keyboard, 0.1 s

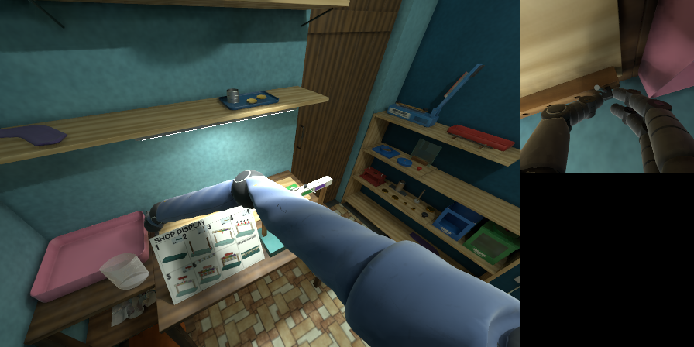R -555 840 707, -38 61 69, -92 -30 -24, 12, tips 0 -18 177, 15 18 179, -15 17 178. Base. Head -11 37. Camera 907, 0 61 79, 100 0 0

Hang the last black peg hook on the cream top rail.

> r1 x7 thumb 0 4 -1 index 0 -3 -1 middle 0 -3 -1
